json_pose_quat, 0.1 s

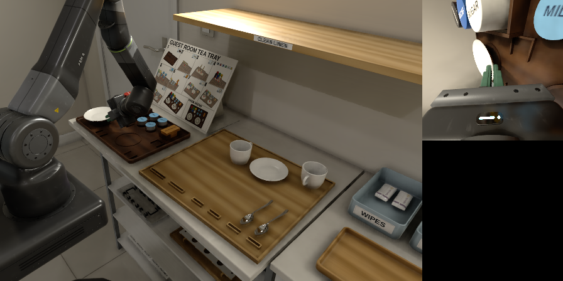R 442 265 903, -5 83 -55, 3 -55 -83, 4. Base. Camera -119 -700 1459, 66 54 -52, 65 -76 4
{"arm": {"position": [0.442, 0.265, 0.903], "rotation": [0.472, -0.881, -0.026, 0.013], "gripper": 0.004}, "base": [0.000, 0.000, 0.000]}

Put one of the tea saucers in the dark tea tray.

{"arm": {"position": [0.443, 0.264, 0.901], "rotation": [0.475, -0.880, -0.021, 0.022], "gripper": 0.000}}
